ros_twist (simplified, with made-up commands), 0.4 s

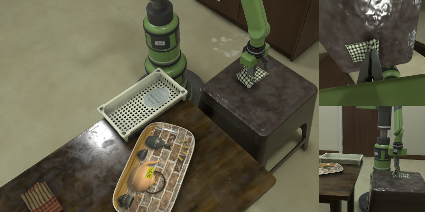R 445 93 536, 0 1 -100, 5 -100 -1, 4. Camera 1000 -684 1648, -50 30 -81, 62 78 -9

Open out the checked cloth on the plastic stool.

twist: {linear: {x: 0.007, y: -0.149, z: -0.086}, angular: {x: 0.00, y: 0.00, z: 0.00}}
gripper: {position: 0.006}
